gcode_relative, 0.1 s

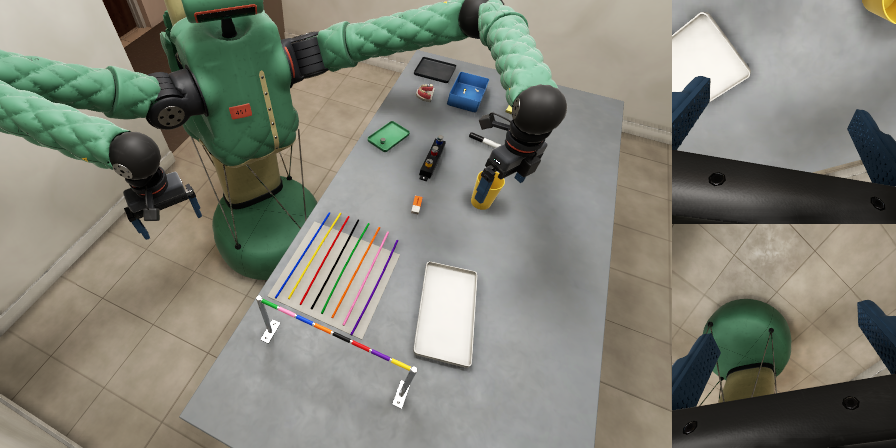R 536 -353 990, 0 0 -100, 0 -100 0, 110. L 862 315 1053, 0 0 -100, 0 100 0, 110. Camera 1195 -302 1728, -51 30 -81, 50 87 0

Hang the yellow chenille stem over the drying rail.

T1 G91 G1 X-0.7 Y0.5 Z-7.6
T2 G91 G1 X-0.5 Y0.1 Z-7.2
